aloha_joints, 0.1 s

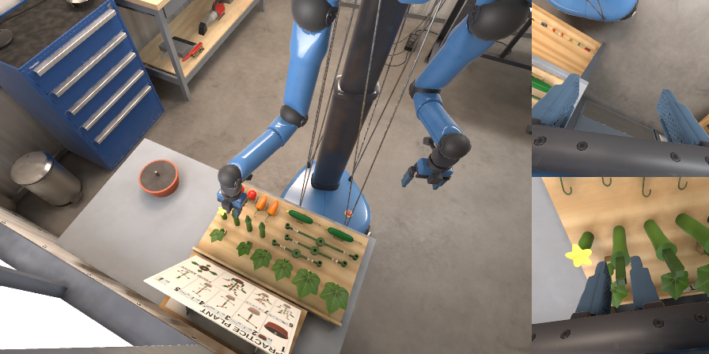R joints 35 1 95 2 -89 -15, 403 -430 138, 11 -4 -99, 34 94 0, 26. L joints 0 -24 136 0 -112 0, 274 216 244, 0 0 -100, 0 100 0, 94. Torso joints 845. Base. Camera 813 -245 1158, -49 -7 -87, -11 99 -2
[-0.001, -0.421, 2.376, -0.003, -1.953, 0.000, 1.00, 0.606, 0.013, 1.650, 0.032, -1.547, -0.255, 0.28, 0.845, 0.000, 0.000, 0.000]

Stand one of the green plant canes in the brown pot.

[-0.001, -0.421, 2.376, -0.003, -1.953, 0.000, 1.00, 0.606, 0.013, 1.650, 0.033, -1.547, -0.255, 0.00, 0.845, 0.000, 0.000, 0.000]
